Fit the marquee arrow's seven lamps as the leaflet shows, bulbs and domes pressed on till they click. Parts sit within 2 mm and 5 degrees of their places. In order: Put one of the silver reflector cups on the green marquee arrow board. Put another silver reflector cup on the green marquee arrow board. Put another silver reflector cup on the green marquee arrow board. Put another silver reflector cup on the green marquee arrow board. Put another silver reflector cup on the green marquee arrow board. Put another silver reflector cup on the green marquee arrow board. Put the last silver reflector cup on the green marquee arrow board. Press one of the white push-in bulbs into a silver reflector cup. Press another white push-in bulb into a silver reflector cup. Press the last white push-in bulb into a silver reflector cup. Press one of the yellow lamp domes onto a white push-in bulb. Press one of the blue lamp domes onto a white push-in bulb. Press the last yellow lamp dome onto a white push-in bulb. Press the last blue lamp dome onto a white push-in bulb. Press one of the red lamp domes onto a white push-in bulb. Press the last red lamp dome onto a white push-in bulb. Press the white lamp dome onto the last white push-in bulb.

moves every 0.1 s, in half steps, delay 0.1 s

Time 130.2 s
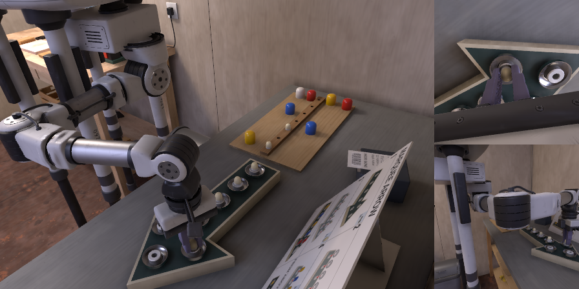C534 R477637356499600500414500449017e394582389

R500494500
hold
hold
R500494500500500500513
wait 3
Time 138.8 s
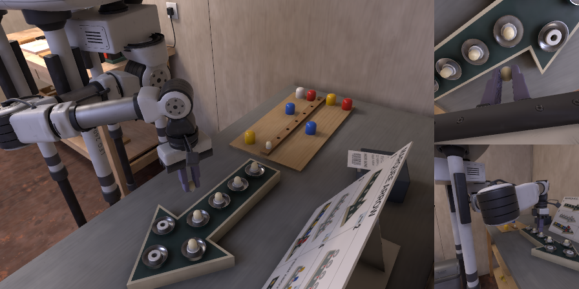C534 R471625385500600501414500449017e382579399

R437508436
R453510451e474520525
R470508469
Re497522504
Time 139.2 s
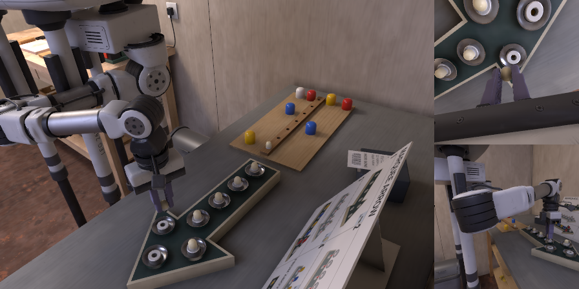C534 R459627373500600501414500449017e376583405

hold
hold
hold
R500516500e504528499
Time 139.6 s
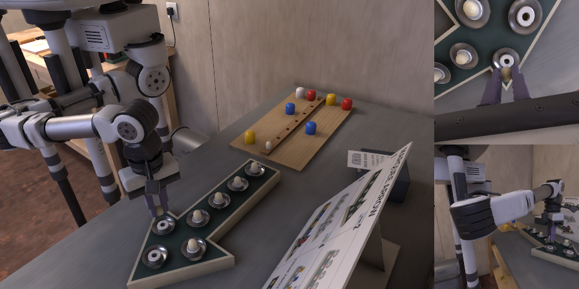C534 R458627372500600500414500449017e376585404

R500530500498500500500e502556502
R500536500e501562504
R500530500e501544504
R500522500e506528501
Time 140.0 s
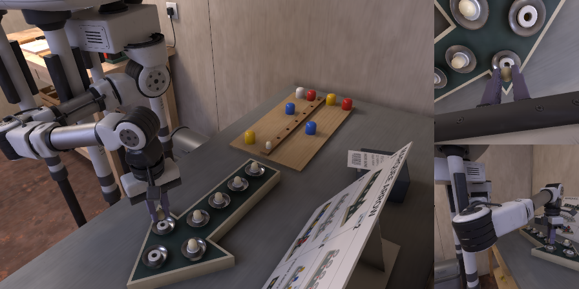C534 R458632372500600500414500449017e377595405

R502516500
R502514500e502520502
R500516500e501526504
R500518500e501526504
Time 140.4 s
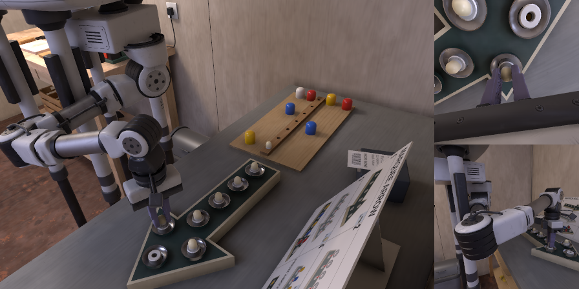C534 R458636373500600500414500449017e377599405

R500518500e501518504
R500520500e501522504
R500522500e501526506
Re503526505
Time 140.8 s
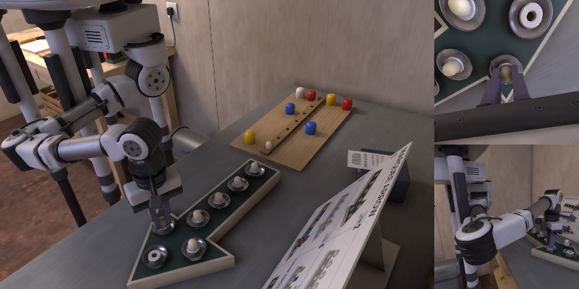C534 R458637373500600499414500449017e378602406

hold
R500514500e498498502
R500504500e494480499
R500498500e492470499
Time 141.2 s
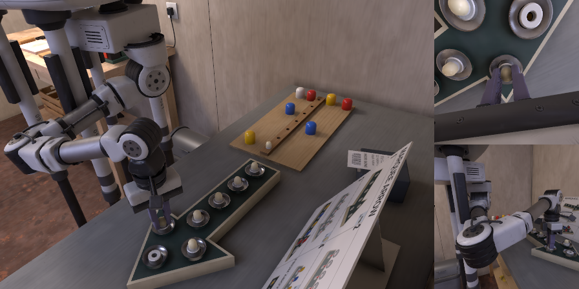C534 R458637373500600499414499449017e378601406

R500494500e494468497
hold
R500492500
hold
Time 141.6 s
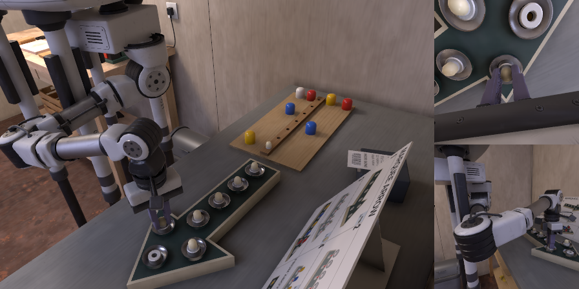C534 R458637373500600500414499449017e377598406

hold
R500494500
R500494500500500500513
hold
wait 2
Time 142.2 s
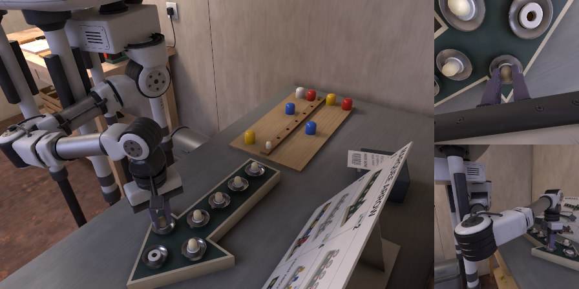C534 R458637372499600500414499449021e377598405

hold
hold
R500492500e496484499
R502470502e492454497
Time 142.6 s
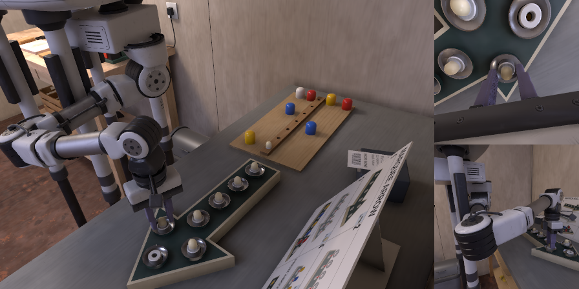C534 R458636373500600500414499449030e377596405

R511456510e499424490
R527456524e504416484
R546466543e522436475
R565476564
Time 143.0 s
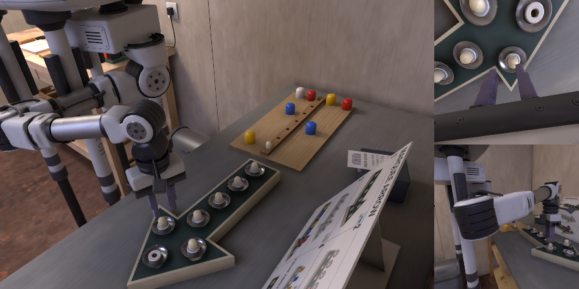C534 R463627377499600499414499449030e378582402

R580484576
R583494583
R583498585
R583500585
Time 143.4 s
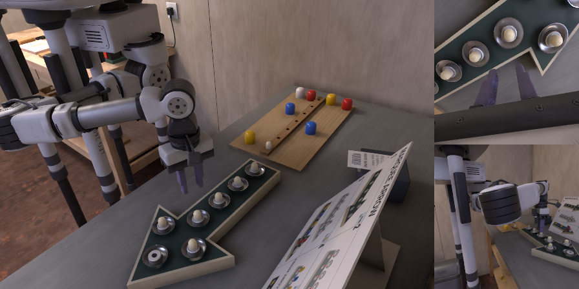C534 R482625395499600499414499449030e391577391

R580502587
R580502589502498498500
R578500590
R575500592
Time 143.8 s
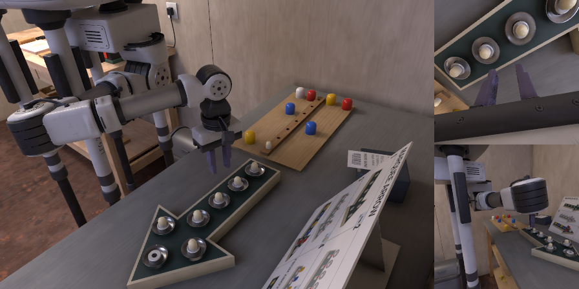C534 R497625410499600499414499448030e413573380

R573500592
R573500592
R573500594
R571500595
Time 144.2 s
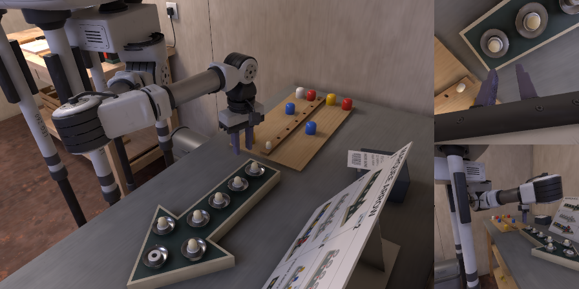C534 R514625431499600499414499448030e441569375

R569504595
R567512595
R558524583
R546538569
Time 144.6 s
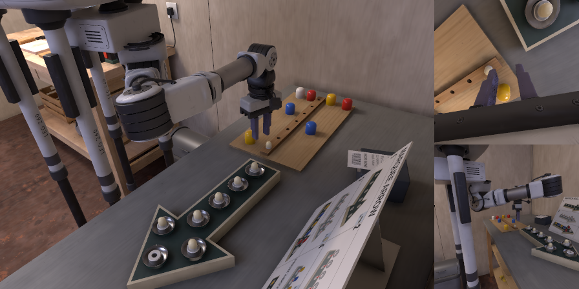C534 R527628447499600499414499448030e469566378

R530546547
R516548527
R507538509
hold
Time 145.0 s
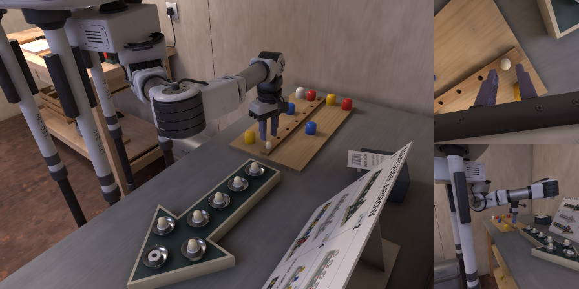C534 R531637454500600499414499448030e478570381

R500504500
hold
hold
R500516500
R502532500
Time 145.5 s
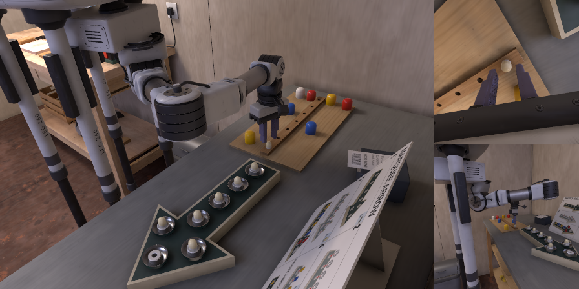C534 R531638454500600499414500448030e478571381

R502536500
R500528500
R498516500
hold
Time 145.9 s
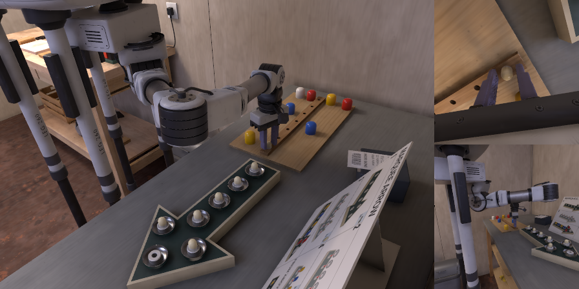C534 R531644454500600499414500448030e479574381

hold
hold
R500498500502500500470
hold
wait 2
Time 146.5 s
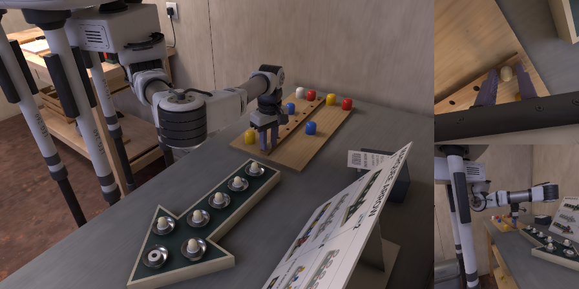C534 R531644453500600500414500448029e479574381

hold
hold
R500490500
R500472500
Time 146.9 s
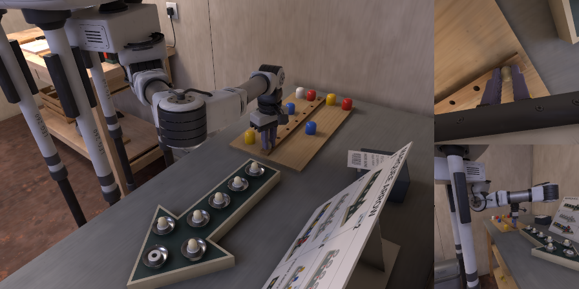C534 R531644454500600500414500448017e478574381

R498452498
R495438493
R488434482
R477442466500502502500
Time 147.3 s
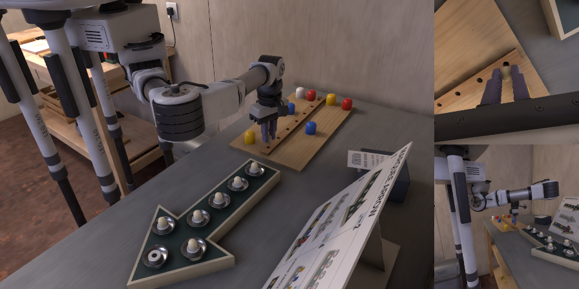C534 R530632452500600500414500448017e475568380

R462456444
R449470424500502500500e393500472
R438482412500502500500e375512473
R435494408
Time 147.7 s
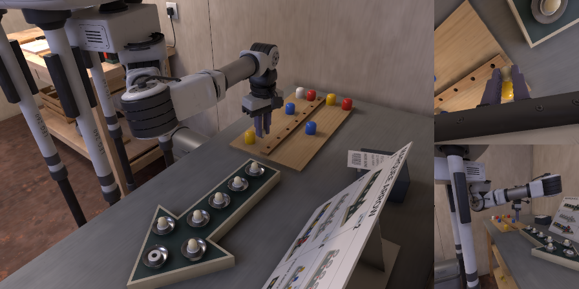C534 R522625441500600501414500449017e455567376

R435498408500504502500
R437500408
R437500408
R437502406498502500500
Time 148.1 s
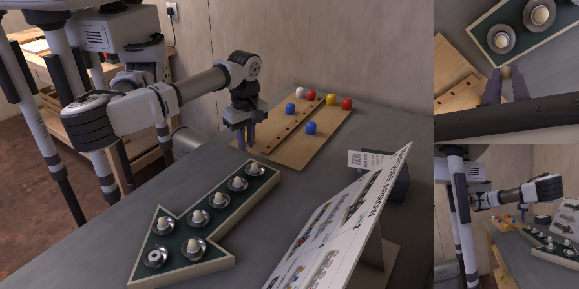C534 R506625420500600501413500451017e428571376

R435500406
R435500406
R437500406500502502500
R437500406500504502500
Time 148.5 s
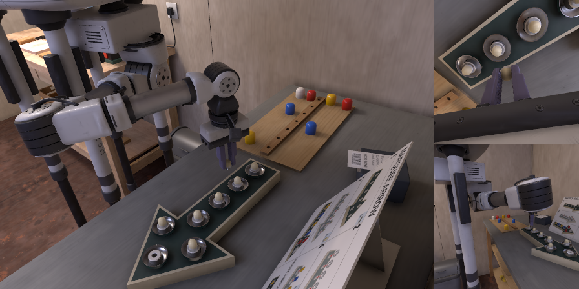C534 R494625403500600500412500452017e405575383

R437500408
R435500408
R435500406498502502500
R437500406498504500500
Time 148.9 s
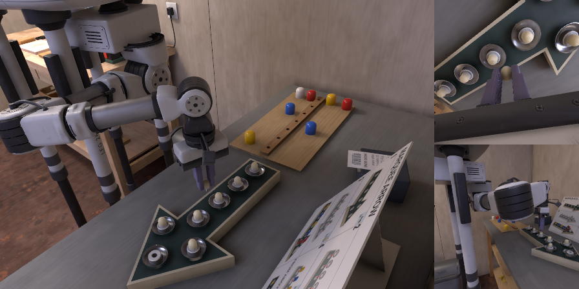C534 R481625385500600501412500453017e390578391

R437500406
R435500408500502500500
R436502410500502502500
R442506415
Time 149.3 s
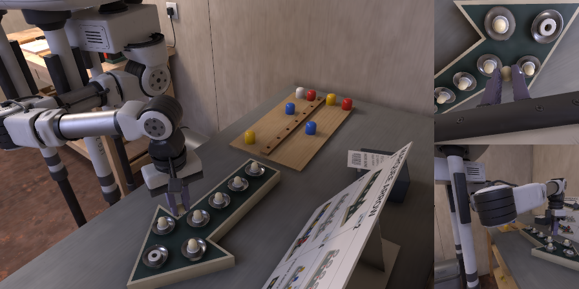C534 R467625366500600501411501455017e383579397

R452508428498502502500
R463508446
R479508467
R490504484
